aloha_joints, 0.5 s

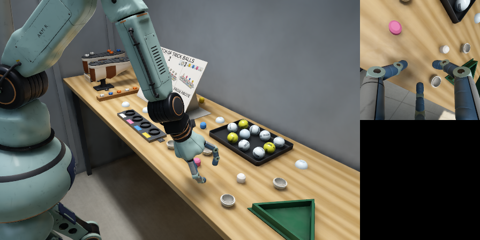R joints 30 32 122 107 16 -71, 455 -212 68, 46 -2 -89, 41 -88 23, 60, tips 0 -38 147, 33 19 147, -33 19 147. Torso joints 286. Base. Camera 147 -823 585, 31 83 -46, 94 -35 0
[0.519, 0.560, 2.121, 1.871, 0.286, -1.244, 0.42, 0.000, -0.038, 0.147, 0.033, 0.019, 0.147, -0.033, 0.019, 0.147, 0.286, 0.000, 0.000, 0.000]

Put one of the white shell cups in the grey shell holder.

[0.581, 0.596, 2.078, 1.954, 0.305, -1.299, 0.43, 0.000, -0.039, 0.147, 0.034, 0.019, 0.147, -0.033, 0.019, 0.147, 0.286, 0.000, 0.000, 0.000]
